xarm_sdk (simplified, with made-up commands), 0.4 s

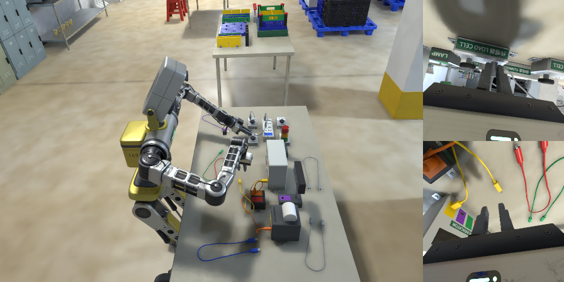R 431 16 117, 8 26 -96, -96 27 -1, 22. L 477 419 49, 81 0 -59, 1 100 0, 13. Base. Camera 442 -1187 1208, -10 79 -60, 99 8 -7
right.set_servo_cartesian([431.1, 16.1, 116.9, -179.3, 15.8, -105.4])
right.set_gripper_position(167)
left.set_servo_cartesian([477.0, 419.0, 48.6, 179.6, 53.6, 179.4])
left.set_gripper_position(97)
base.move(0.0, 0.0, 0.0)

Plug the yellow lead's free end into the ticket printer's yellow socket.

right.set_servo_cartesian([421.2, 20.6, 91.5, -180.0, 17.7, -88.6])
left.set_servo_cartesian([473.6, 419.7, 35.0, 179.9, 51.8, 179.8])
left.set_gripper_position(0)
base.move(0.1, 0.0, 0.0)
